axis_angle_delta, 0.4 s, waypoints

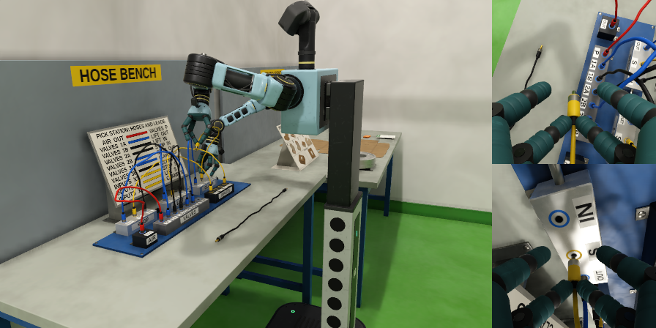R 547 -30 90, 10 38 -92, -97 25 0, 40, tips 19 -28 131, 19 28 131, -19 10 131, -19 -9 131. L 379 278 313, -13 48 -87, 97 26 0, 40, tips 19 28 131, 19 -28 131, -19 -9 132, -19 9 131. Base. Camera -387 1446 574, 42 -87 -25, -90 -43 -2

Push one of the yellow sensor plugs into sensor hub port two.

right position: 0.0 0.3 -0.5; rotation: -0.15 -0.70 -0.70 0.1; gripper: 4.0; index: 0.0 0.0 0.0; middle: 0.0 -1.6 -0.7; ring: 0.0 1.6 -0.9
left position: 0.0 0.0 0.0; index: 0.0 0.0 0.0; middle: 0.0 1.6 -0.8; ring: 0.0 -1.6 -0.7
base: 0.0 0.0 0.0
